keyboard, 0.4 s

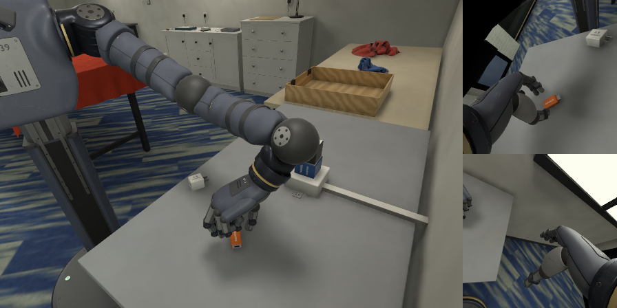R -321 180 248, 0 100 0, 53 0 -85, 96, tips 15 -12 123, 21 106 124, 4 106 125, -13 107 122, -28 104 102. L -19 401 346, 0 100 -1, 99 0 11, 40, tips 15 -19 124, 24 -74 125, 6 -74 125, -10 -40 66, -22 -39 60. Camera 449, -4 55 84, 100 6 0

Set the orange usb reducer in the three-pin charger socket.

L> f28 w1 x13 thumb 0 -7 0 index 0 8 0 middle 0 7 0
